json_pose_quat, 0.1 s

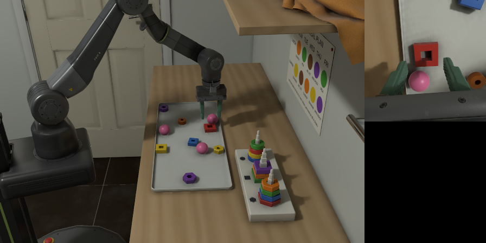R 642 22 872, 0 0 -100, -98 19 0, 54. Base. Camera 154 -1232 1619, 25 83 -50, 95 -30 -3
{"arm": {"position": [0.642, 0.022, 0.872], "rotation": [0.002, 0.637, -0.771, 0.000], "gripper": 0.054}, "base": [0.000, 0.000, 0.000]}

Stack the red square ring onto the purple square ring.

{"arm": {"position": [0.641, 0.027, 0.867], "rotation": [0.002, 0.627, -0.779, 0.000]}}
